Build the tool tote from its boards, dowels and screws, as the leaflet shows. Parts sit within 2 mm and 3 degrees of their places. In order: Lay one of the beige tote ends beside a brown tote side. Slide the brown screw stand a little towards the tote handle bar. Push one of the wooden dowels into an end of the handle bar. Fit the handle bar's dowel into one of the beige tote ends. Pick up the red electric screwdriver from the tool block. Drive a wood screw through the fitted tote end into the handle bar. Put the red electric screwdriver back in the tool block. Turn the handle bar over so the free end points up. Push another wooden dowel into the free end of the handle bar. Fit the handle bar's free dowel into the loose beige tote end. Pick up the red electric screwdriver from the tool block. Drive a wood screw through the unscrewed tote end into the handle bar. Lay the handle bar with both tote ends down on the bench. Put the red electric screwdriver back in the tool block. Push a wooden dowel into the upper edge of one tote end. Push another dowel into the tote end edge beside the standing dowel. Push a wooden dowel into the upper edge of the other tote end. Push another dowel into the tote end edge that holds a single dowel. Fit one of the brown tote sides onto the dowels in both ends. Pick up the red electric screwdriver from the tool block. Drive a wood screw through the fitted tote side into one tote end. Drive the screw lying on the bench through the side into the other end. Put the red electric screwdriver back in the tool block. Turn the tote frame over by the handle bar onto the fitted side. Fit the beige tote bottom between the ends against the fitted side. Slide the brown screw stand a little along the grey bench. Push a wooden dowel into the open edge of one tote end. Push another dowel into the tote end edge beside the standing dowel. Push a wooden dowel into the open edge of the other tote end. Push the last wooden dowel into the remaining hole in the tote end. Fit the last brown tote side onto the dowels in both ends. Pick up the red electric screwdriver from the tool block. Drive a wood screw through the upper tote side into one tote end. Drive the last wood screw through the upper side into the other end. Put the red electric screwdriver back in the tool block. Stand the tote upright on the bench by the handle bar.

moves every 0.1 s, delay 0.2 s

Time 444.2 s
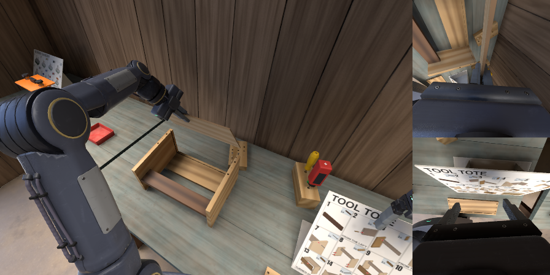C543 R617619290500600500592500461100e589541219 L488608388557581514546455576004e446548303 E523542

L505496510488498511500
L504501510488498511500
L504505509488498511500
L503510505492499508500
L501514501497499503500
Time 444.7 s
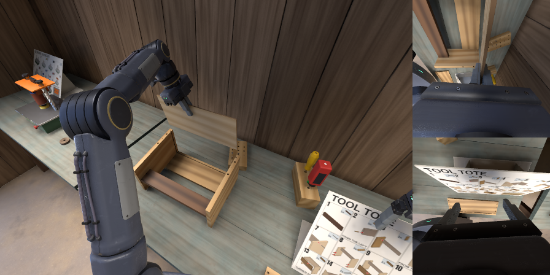C543 R617619290500600500592500461100e589541219 L491608394538592495549484585004e457557319 E523542

L499510499
L499503499500500500500
hold
hold
hold
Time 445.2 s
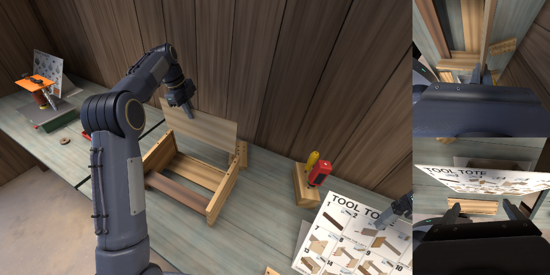C543 R617619290500600500592500461100e589541219 L491613395535593493549488586004e459559322 E523542

hold
L501502499500500500500
L502506499500500501500
L503508499501500502500
L503507499
L503503498
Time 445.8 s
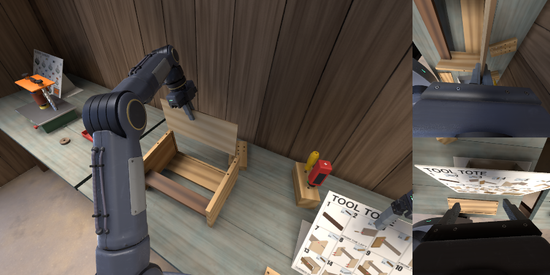C543 R617619290500600500592500461100e589541219 L492615395534594493550489586004e460559322 E523542

L503500497
L502498496500500500500
hold
L501499497499501499500
L501500497499502499500
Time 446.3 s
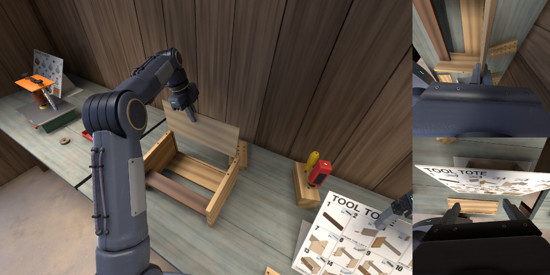C543 R617619290500600500592500461100e589541219 L493616395532594494549488586004e460558321 E523542

L502500496
L503500496
L502499498
L502499499
L502500498
